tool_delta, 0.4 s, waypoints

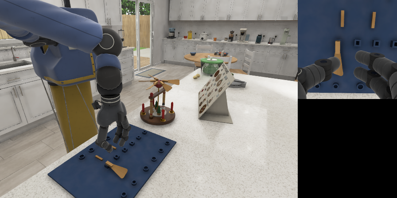R -127 413 503, -3 100 6, 56 -3 83, 24, tips 0 -24 177, 15 22 178, -15 22 178. Base. Camera 530, 0 42 91, 100 0 0

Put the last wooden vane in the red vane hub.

R492477561501499490501t500499499i500500500m500501500 B500500500
